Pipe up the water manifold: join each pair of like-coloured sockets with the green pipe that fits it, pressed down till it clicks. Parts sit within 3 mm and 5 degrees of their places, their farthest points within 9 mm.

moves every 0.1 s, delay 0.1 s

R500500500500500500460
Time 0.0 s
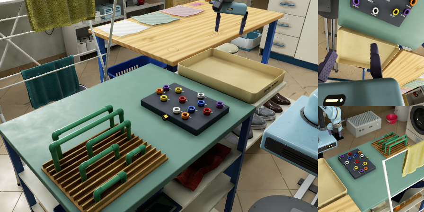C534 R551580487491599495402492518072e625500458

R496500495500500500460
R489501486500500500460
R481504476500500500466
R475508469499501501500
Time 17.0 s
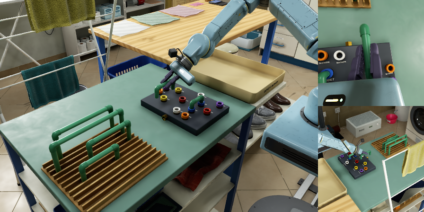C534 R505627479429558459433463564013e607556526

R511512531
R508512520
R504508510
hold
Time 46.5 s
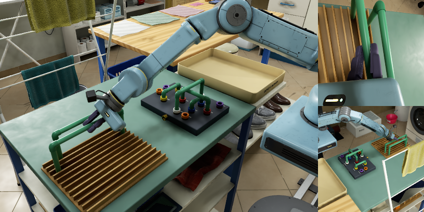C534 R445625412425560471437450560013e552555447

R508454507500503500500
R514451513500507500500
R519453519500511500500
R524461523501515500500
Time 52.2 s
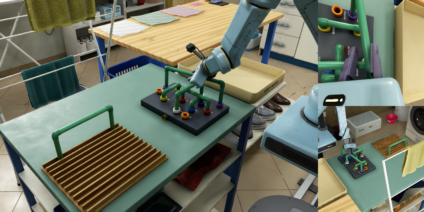C534 R532623490458560568548451573026e579522424

R501501502
R499496499500500501500
R496486493
R489478485500499500500
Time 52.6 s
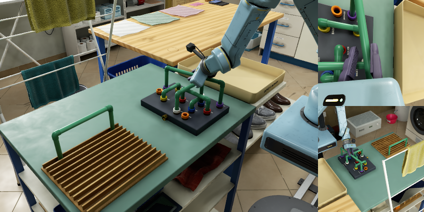C534 R532622490458560568548451573026e581521423

R480474479500497500500
R470477475499493500500
R465484473499489500500
R462491474499485501500
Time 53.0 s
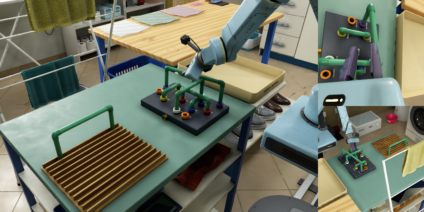C534 R524613482454561565544452576026e586519416

R464496475499483501500
R467499478498482501500
R468502477498482501500
R469503478498482500500
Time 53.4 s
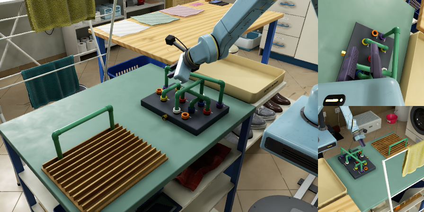C534 R509610471439561551525454585026e586517420

R469504478498482500500
R469504477498482500500
R469504477498482500500
R470505477498482500500
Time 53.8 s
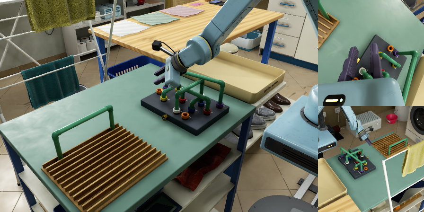C534 R493612459427562529498456590026e581519433

R470506478497482500500
R469506477497482500500
R469506477498481500500
R470506477498481500500
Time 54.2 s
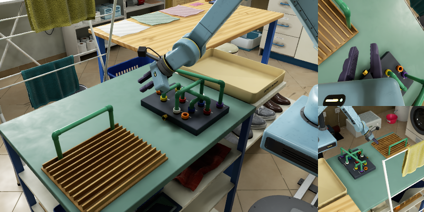C534 R480614449423563508475458587026e575524446

R471506478498482499500
R471506477498482499500
R471506477498482499500
R469506476498482499500
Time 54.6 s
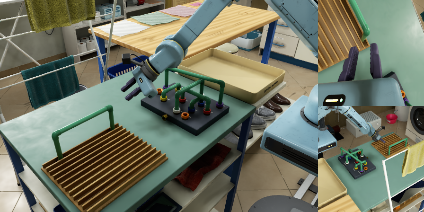C534 R467616439424564485451460578026e567535460

R466507474498483499500
R463507474498486500500
R463507475499491500500e475543499
R467507477500495500500e478537489
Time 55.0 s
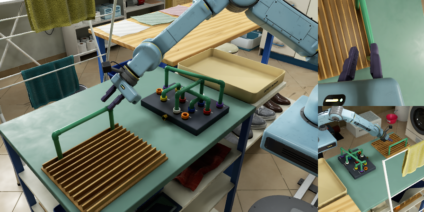C534 R452619428430564468435462566026e556552464

R474508482500498500500e483529484
R484505489
hold
hold
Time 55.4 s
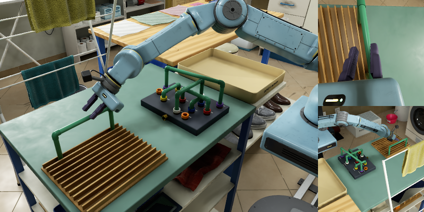C534 R443621421432564466433463564026e551561459

hold
hold
R497506500
R494511500
